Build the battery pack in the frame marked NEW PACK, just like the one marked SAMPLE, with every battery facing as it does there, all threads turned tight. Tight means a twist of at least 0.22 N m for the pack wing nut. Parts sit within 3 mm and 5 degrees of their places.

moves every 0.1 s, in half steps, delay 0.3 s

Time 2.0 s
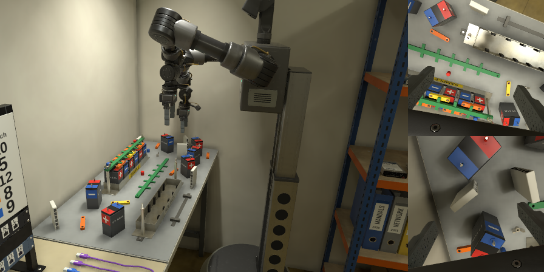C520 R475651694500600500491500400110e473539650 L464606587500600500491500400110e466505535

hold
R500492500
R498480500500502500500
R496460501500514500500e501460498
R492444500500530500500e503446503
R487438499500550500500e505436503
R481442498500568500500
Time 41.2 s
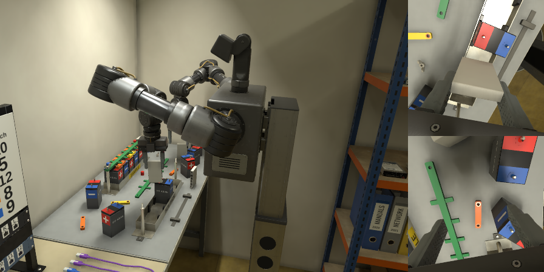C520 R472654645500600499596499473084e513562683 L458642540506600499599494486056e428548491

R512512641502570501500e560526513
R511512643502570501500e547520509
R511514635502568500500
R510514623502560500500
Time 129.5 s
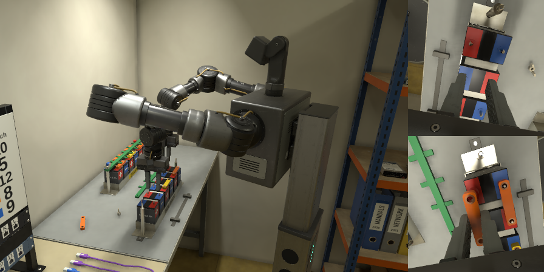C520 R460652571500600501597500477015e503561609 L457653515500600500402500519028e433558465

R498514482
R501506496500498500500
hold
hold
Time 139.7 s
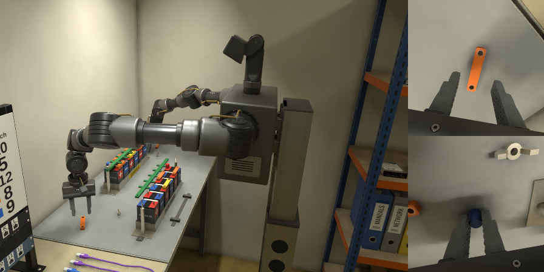C520 R420687689474597502491500400017e488593658 L390677504500600500405500467044e430579466

R502460500500500500500
R501426498e513438520
R501394494
R503372485500496500500
R505368470500492500500
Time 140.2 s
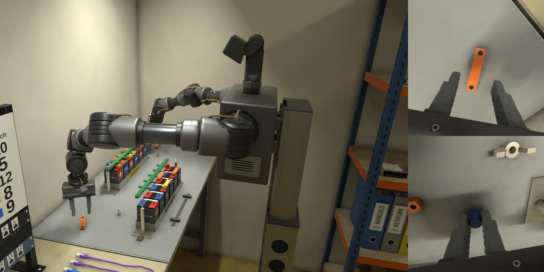C520 R421683689474597503491500400017e490587661 L390677504500600500405500467044e430579466

R507376449500488500500
R510394428500484498500
R512424403500478498500e529438510
R516454383500472498500
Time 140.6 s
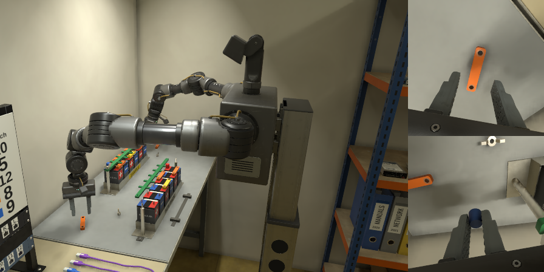C520 R421662687473596502493500400017e495574665 L390677504500600500405500467044e430579466

R519482368500470498500
R518496358498468499500
R520504356498468499500e490492492
R519508354498466500500e480490484
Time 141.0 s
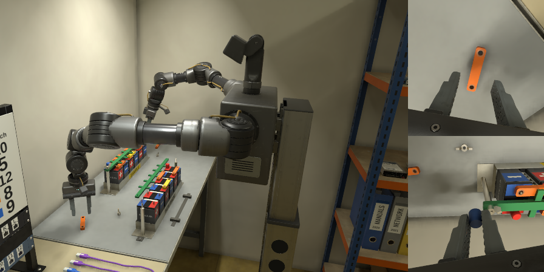C520 R423646667474596499508501400017e501561668 L390677504500600500405500467044e430579466

R519508354500466500500
R521508353500466500500
R520506356500468498500
R520508358498468499500e449494457
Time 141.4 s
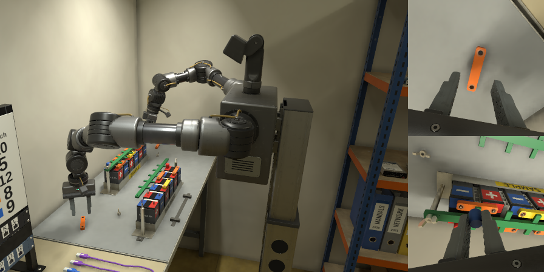C520 R427647641475596493529500404017e498560666 L390677504500600500405500467044e430579466

R520506356498468499500
R520506358498466500500
R521506353500466500500
R522508355500468500500e435498425
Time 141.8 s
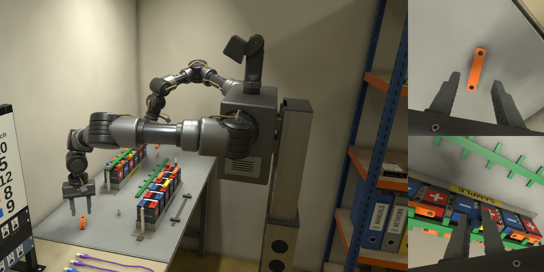C520 R431648613478597488549500413017e489559658 L390677504500600500405500467044e430579466

R520506356500468500500e435496417
R520506358498468500500e437500408
R520506358500466500500e440502403
R522506357500466500500e442506394
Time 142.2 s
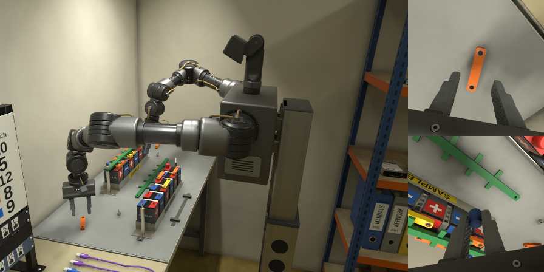C520 R435649586481597483566500425017e477558644 L390677504500600500405500467044e430579466

R520506358500468500500e449502389
R522506357498468500500
R522506357498468500500
R522506357500466500500
